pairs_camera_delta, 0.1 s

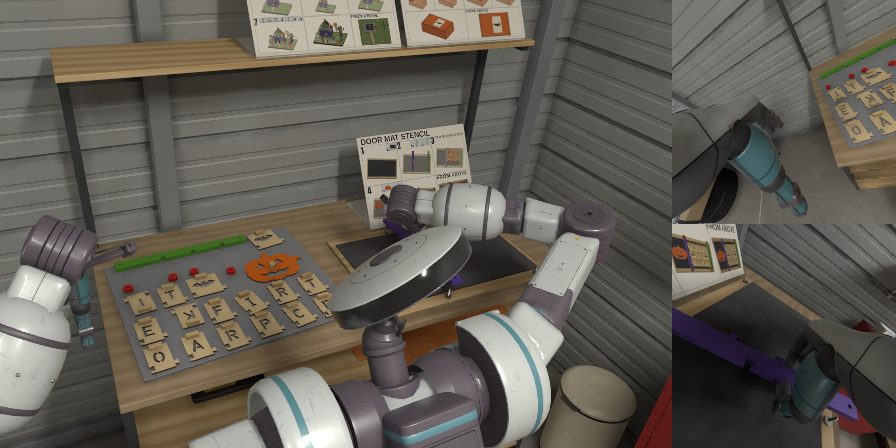R 270 98 1702, -1 83 56, 91 -22 34, 13, tips 25 35 133, 27 81 135, 9 56 79. L -470 169 1041, -6 85 52, 65 43 -62, 119, tips 21 14 152, 30 -130 154, 6 -130 154. Base. Camera 1021, 6 -85 -53

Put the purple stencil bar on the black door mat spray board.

R: position x=-5 y=+5 z=-1 rotation rx=+0.8 ry=-0.6 rz=+1.1 grip=-13 thumb thumb_x=+2 thumb_y=+16 thumb_z=-7 index index_x=+2 index_y=-15 index_z=-7 middle middle_x=+0 middle_y=-1 middle_z=+1 | L: position x=+0 y=+0 z=+0 | base forward=+0 left=+0 turn_left=+0.0
